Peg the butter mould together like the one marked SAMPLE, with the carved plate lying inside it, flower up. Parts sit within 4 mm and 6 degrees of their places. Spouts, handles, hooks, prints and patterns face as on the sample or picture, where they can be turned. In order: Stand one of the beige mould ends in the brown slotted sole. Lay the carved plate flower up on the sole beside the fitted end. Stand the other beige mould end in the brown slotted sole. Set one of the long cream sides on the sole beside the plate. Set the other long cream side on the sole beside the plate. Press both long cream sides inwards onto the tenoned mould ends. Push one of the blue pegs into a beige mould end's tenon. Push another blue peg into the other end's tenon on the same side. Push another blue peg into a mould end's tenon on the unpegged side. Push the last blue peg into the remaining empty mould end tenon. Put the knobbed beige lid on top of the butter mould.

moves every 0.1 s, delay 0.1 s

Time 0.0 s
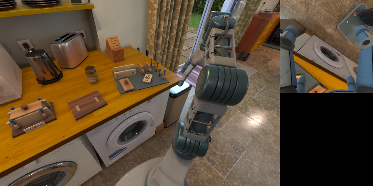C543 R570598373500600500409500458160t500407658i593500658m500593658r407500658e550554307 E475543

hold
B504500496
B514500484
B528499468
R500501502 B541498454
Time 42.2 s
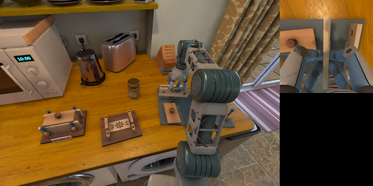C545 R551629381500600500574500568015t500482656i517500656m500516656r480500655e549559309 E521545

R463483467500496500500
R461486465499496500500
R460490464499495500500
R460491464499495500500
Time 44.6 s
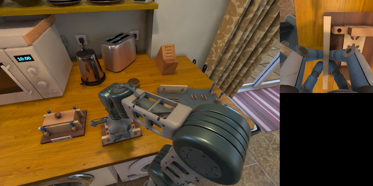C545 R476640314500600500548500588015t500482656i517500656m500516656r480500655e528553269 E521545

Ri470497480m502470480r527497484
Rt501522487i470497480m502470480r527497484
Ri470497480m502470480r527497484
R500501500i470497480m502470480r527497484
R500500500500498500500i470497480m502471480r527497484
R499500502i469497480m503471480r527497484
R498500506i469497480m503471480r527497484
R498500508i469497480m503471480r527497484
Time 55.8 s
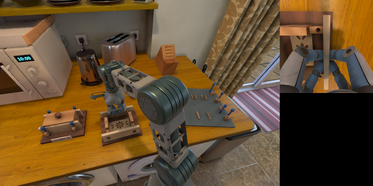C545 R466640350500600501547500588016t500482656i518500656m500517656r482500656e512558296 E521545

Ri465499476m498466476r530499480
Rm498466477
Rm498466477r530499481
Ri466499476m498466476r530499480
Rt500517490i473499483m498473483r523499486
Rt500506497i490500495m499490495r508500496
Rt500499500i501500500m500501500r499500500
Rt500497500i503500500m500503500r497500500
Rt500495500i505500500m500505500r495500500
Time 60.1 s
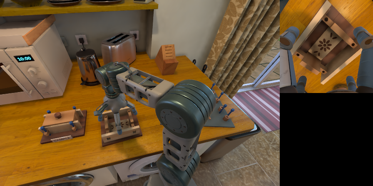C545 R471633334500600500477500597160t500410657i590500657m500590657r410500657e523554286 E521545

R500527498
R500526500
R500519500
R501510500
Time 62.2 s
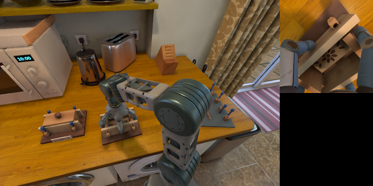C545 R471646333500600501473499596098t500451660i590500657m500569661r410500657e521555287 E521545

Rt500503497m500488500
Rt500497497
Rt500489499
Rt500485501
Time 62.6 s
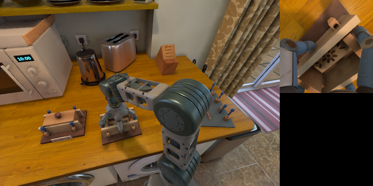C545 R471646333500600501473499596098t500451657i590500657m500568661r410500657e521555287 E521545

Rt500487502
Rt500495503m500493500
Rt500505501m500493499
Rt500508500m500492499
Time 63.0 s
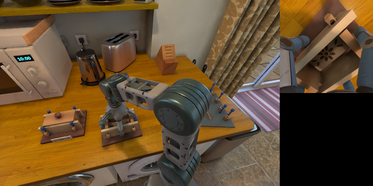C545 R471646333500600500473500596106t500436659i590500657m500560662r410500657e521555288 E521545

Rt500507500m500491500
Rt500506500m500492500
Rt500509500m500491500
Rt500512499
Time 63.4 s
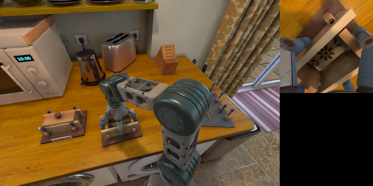C545 R471646333500600500473500596097t500442660i590500657m500558661r410500657e521555288 E521545

Rt500514498m500490499
Rt500506500m500495500
Rt500497500m500499500
Rt500494500i502500500m500502500r498500500
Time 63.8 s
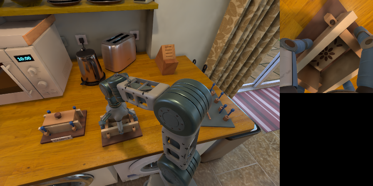C545 R471646333500600500473500596094t500445659i590500657m500559661r410500657e521555288 E521545

Rt500493500i504500500m500504501r496500500
Rt500482500m500515500
Rt500475499m500524498
Rt500477498m500522497
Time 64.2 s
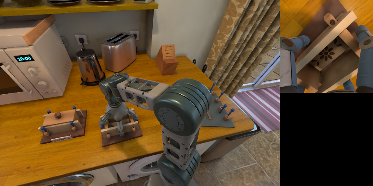C545 R471646333500600500473500596116t500432660i594500657m500567662r406500657e521555288 E521545

Rt500485498i499500500m500516496r501500500
hold
Ri498500500m500505498r502500500
R500497500i495500500r505500500
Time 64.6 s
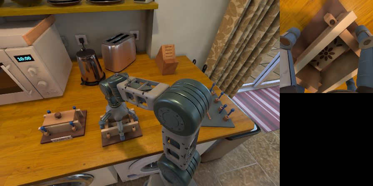C545 R471646333500600500473500596155t500412658i593500657m500586658r407500657e521555288 E521545

R500491500
R500482500
R500473500i499500500
R500472499
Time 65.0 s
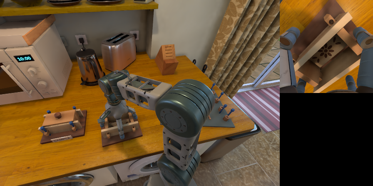C545 R471639333500600500473500596157t500412658i588500657m500588658r412500657e523554286 E521545

R500478499
R501487500
R500494501
hold
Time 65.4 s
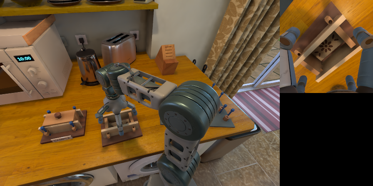C545 R471632333500600500473500596157t500412658i589500657m500588658r412500657e524554285 E521545

hold
R500507500
R500514500
R501521500
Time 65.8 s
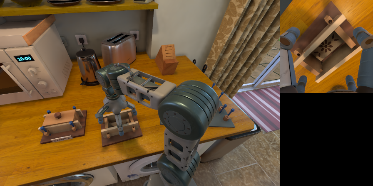C545 R471634333500600500473500596157t500412658i589500657m500588658r412500657e523554285 E521545

R500524500
R500522500
R500517500500501500500
R500509500
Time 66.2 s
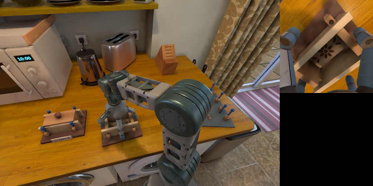C545 R471643333500600500473500596157t500412658i589500657m500588658r412500657e522554287 E521545

R501503500
hold
hold
R500500500
Rt500512501m500493501
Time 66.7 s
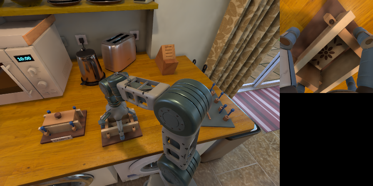C545 R471645333500600500474500596157t500412658i589500657m500588658r412500657e521555287 E521545

Rt500527505m500485504
Rt500527504m500485503
Rt500527501m500485503
Rt500519498m500486501
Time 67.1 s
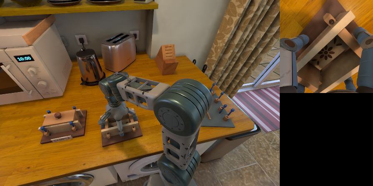C545 R471645333500600500474500596119t500437662i589500657m500575661r412500657e521555288 E521545

Rt500515497m500488501
Rt500516496m500490500
Rt500517495m500492499
Rt500520494m500489500
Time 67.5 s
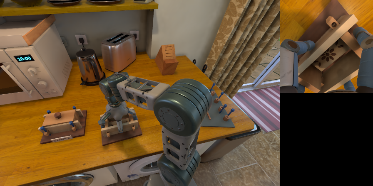C545 R471645333500600500474500596094t500453659i589500657m500566661r412500657e521555287 E521545

Rt500521493
Rt500521492
hold
Rt500511496
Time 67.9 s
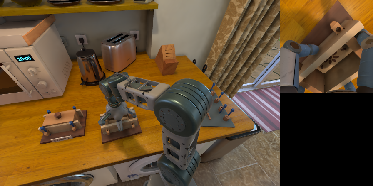C545 R471645333500600501474499596084t500465655i589500657m500568661r412500657e521555287 E521545

R500499500t500505499
Rt500499502
R500500499500500500500t500494504
R500501498502500500500t500491504
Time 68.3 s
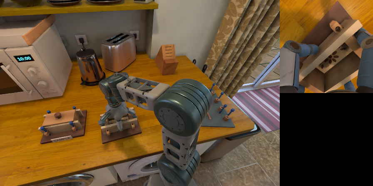C545 R471645333500600501474499596085t500462657i589500657m500566661r412500657e521555287 E521545

R501503497503500500500t500490503
R501504497t500492500
R501502498501500500500t500499498
Rt500505497m500493499
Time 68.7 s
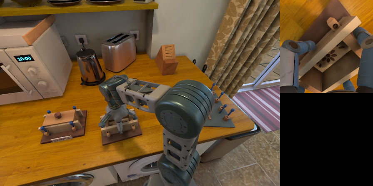C545 R471646333500600504474496596089t500452660i589500657m500559661r412500657e522554286 E521545

Rt500507498
Rt500507499m500493499
Rt500510498m500493500
Rt500476500m500510500
R500500501t500473501m500511500
Rt500473500m500514499
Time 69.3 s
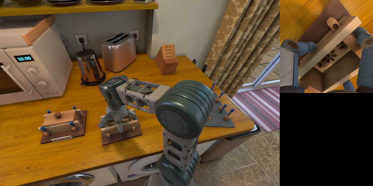C545 R471646332500600504474496596087t500454658i589500657m500560661r412500657e522554286 E521545

Rt500479498m500509500
Rt500486499
Rt500490500m500503501
Rt500493500m500503500
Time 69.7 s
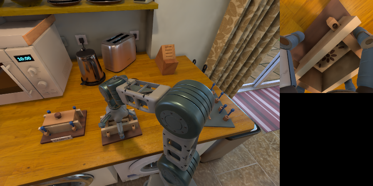C545 R471646333500600504474496596133t500420658i589500657m500573661r412500657e522554286 E521545

Rt500493500m500504500
Rm500504500
Rm500504500
Rm500504500
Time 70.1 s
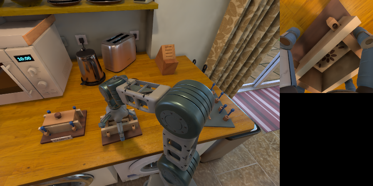C545 R471646333500600504474496596147t500411658i589500657m500577661r412500657e522554286 E521545

Rm500504500
Rm500504500
R500499500m500505499
R500494500m500505499
R500487500499500500500m500505499
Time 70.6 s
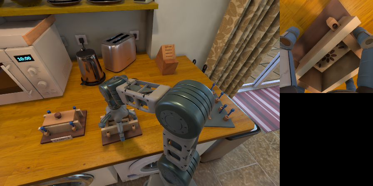C545 R471646333500600504474496596154t500410658i589500657m500584661r412500657e522554286 E521545

R500477500498500500500m500504498
R500470500497500500500m500503498
R500473500m500502498
R501481500498500500500
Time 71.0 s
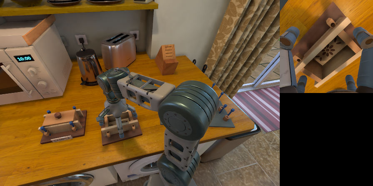C545 R471636333500600501474499596159t500410658i589500657m500588659r412500657e523554285 E521545

R500491500
hold
R500500500
hold
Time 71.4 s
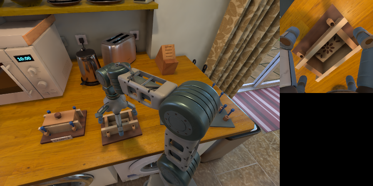C545 R471632333500600500474500596160t500410658i589500657m500589658r412500657e524554285 E521545

hold
R502498500500499500500t500511499i487500500m500489499r512500500
R507497500
R520496502500496500500t500511499i488500500m500490499r512500500
R533497503500494500500t500512500i489500500m500489500r511500500
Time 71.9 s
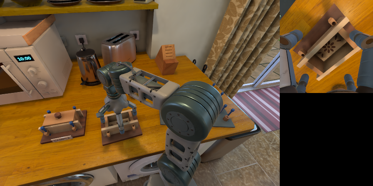C545 R473631333500600500472500596140t500420657i578500658m500580658r422500658e525554284 E521545

R540497504500492500500t500513500i488500500m500488500r512500500
R542497504500492500500t500513500i488500500m500488500r512500500
R543498504500491500500t500512500i488500500m500488500r511500500
R544498504500491499500t500513500i488500500m500488500r511500500
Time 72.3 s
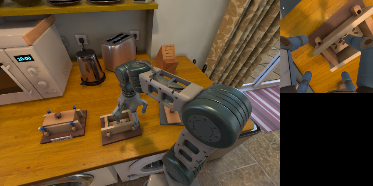C545 R492630335499600500460499591110t500437657i564500658m500566657r436500658e538553280 E521545

R544498504500491499500t500512500i488500500m500488500r512500500
R544499505500490499500t500512500i488500500m500488500r512500500
R544499505500490500500t500512500i488500500m500488500r512500500
R544499504500490500500t500512500i488500500m500488500r512500500
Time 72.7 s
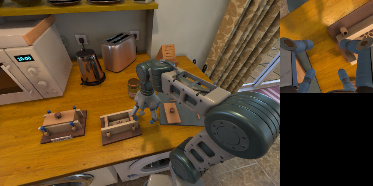C545 R511630337499600500447499585081t500452657i550500658m500552658r449500658e548553275 E521545

R544499504500490499500t500512500i488500500m500488500r512500500
R544499504499490499500t500512500i488500500m500488500r513500500
R544499505500490499500t500512500i487500500m500488500r513500500
R544499505500489500500t500511500i487500500m500488500r513500500
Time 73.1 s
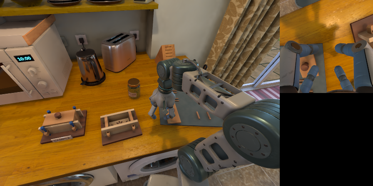C545 R527629338500600500436500577056t500465657i538500658m500540658r462500658e554554273 E521545

R543499504500489500500t500505500i494500500m500488500r506500500
R544499504500489499500t500503500i494500500m500495500r506500500
R544499504500489499500m500495500r504500500
R544499504500489499500t500504499i494500498m500496498r506500498
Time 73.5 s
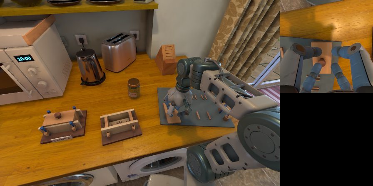C545 R545629340500600500424500565037t500473657i528500658m500529658r471500658e561554270 E521545

R544499505500490500500t500501500i499500500m500499500r501500500
R544499505500490500500m500499500r501500500
R544499504500489499500
R543499504501489499500
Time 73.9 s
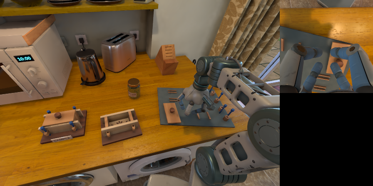C545 R564629342499600500415500553033t500474657i526500657m500527657r474500657e566553270 E521545

R543499504500489500500
R544499505500490500500
R544500505500490499500
R544500504501490499500
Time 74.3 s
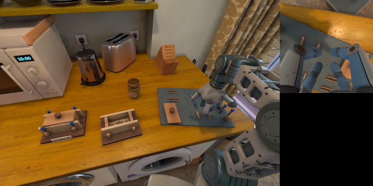C545 R582628343499600499408499539033t500474657i526500658m500527657r474500658e571553273 E521545

R544499504501490499500
R544500504500490500500
R543501505500490500500
R543501505500491499500
